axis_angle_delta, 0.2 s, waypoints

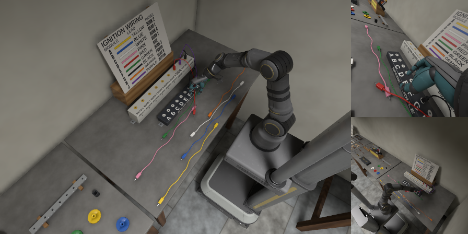R 474 -1 979, -10 28 -96, 81 58 9, 16, tips 13 19 104, 13 59 105, 5 37 62. Base. Camera 149 630 1873, 31 -43 -85, -81 -59 1

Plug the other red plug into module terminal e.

position: -1.2 0.8 -3.3; rotation: 0.52 0.71 -0.47 9.5; gripper: 1.6; thumb: 0.0 0.0 0.0; index: 0.0 0.0 0.0; middle: 0.0 0.0 0.0
base: 0.0 0.0 0.0
